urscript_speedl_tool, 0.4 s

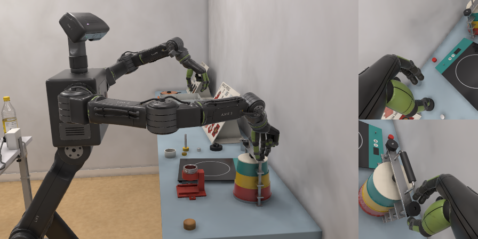R 271 467 1257, 1 100 0, 61 0 79, 34, tips 15 22 124, 24 71 126, 6 71 126, -10 40 66, -22 39 59. L 72 322 1743, 0 100 1, -96 0 28, 35, tips 15 -22 125, 24 -71 125, 6 -71 125, -10 -41 66, -21 -39 59. Base. Camera 664, -1 26 97, 100 3 0

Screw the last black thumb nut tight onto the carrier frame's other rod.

speedl(in_tool([0.002, 0.000, 0.001, -0.02, 0.02, -0.20]), a=5) # right
rq_move(162) # right
set_thumb([0.000, 0.000, 0.000]) # right
set_index([0.000, 0.000, 0.000]) # right
set_middle([0.000, 0.000, 0.000]) # right
set_ring([0.000, 0.000, 0.000]) # right
set_little([0.000, 0.000, 0.000]) # right
speedl(in_tool([-0.001, 0.001, 0.000, 0.00, 0.00, 0.00]), a=5) # left
rq_move(163) # left
set_thumb([0.000, 0.000, 0.000]) # left
set_index([0.000, 0.000, 0.000]) # left
set_middle([0.000, 0.000, 0.000]) # left
set_ring([0.000, 0.000, 0.000]) # left
set_little([0.000, 0.000, 0.000]) # left
set_base([0.000, 0.000, 0.000])
